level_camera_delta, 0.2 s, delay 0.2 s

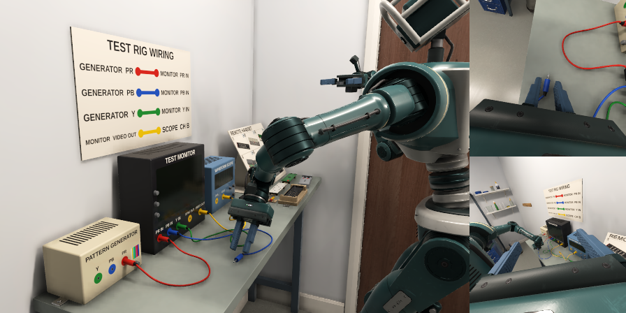R 381 -39 1290, -83 7 -56, -56 0 83, 110. L 17 393 799, -31 77 -56, -88 0 48, 26. Base. Camera 427, 0 19 98, 100 -1 0

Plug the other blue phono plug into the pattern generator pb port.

R500500500 L499518500500500500500 B500500500
